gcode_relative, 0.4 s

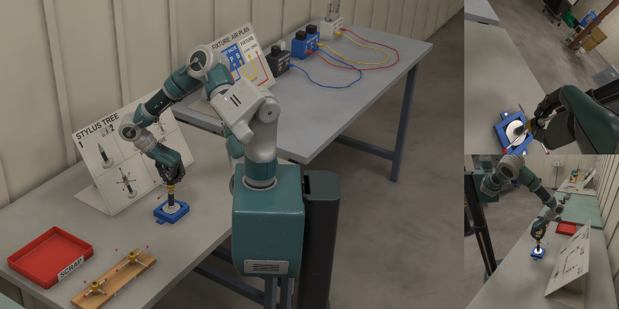R 331 -461 143, -2 0 -100, -100 3 2, 16, tips 15 31 124, 23 60 125, 6 63 125, -10 43 56, -22 42 51. Base. Camera 73 1217 1314, 3 -84 -54, -100 -4 1

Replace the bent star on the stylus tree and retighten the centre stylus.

G91 G1 X-0.4 Y-0.3 Z0.5 A0.3 B0.1 C14.9 S18.4
M100 (thumb) -0.1 -13.9 4.1
M100 (index) 0.8 5.4 1.3
M100 (middle) 0.1 8.6 3.0
